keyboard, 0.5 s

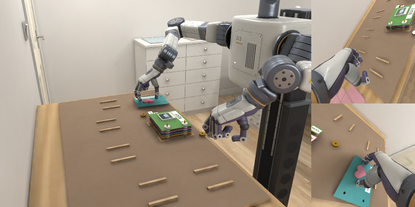R -43 475 1213, 2 100 -1, -97 1 -24, 64, tips 15 8 125, 23 86 126, 7 86 125, -10 40 66, -21 39 59. L 174 371 623, 0 100 0, 97 0 -25, 20, tips 17 -23 107, 17 -71 108, 6 -44 74, -10 -40 66, -21 -39 59. Base. Camera 518, -1 39 92, 100 2 0

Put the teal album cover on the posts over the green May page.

R> f8 L> x1
